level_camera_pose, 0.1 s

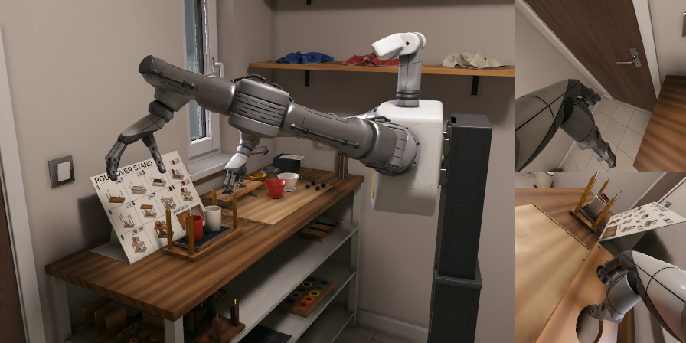R -98 641 1988, -8 99 6, -58 0 -82, 46, tips 13 18 134, 26 80 135, 7 81 136, -11 46 61. L -303 335 1194, 0 100 0, 90 0 43, 104, tips 9 10 133, 25 -112 135, 7 -113 135, -11 -113 131. Base. Camera 1564, 0 27 96, 100 1 0
R476660747492599506442500418046t500500500i500500500m500500500r500500500 L424584548500600500590500543104t500500500i500500500m500500500r500500500 B500500500

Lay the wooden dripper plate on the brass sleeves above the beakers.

R475648746492599506443500418031t504543486i497477494m499477492r500502500
